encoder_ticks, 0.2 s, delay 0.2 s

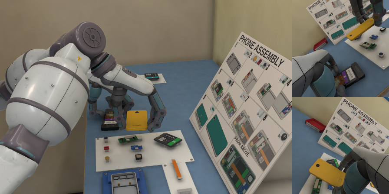R joints 60 23 -44 117 13 -101 52, 680 -37 88, -1 0 -100, 100 -8 -1, 52, tips 22 20 153, 30 93 155, 6 94 154. L joints 30 19 -13 126 11 -87 16, 611 171 10, 3 0 -100, -99 10 -3, 25, tips 24 -27 133, 25 -90 135, 8 -54 90. Torso joints 456. Base. Camera 634 -887 527, 8 91 -40, 99 -10 -4
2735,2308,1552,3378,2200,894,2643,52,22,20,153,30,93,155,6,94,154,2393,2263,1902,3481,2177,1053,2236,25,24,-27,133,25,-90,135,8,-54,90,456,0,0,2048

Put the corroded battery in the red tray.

2735,2308,1552,3378,2200,894,2643,38,23,27,153,30,88,154,6,92,154,2388,2263,1902,3480,2176,1058,2236,25,24,-27,133,25,-90,135,8,-54,93,456,0,0,2048
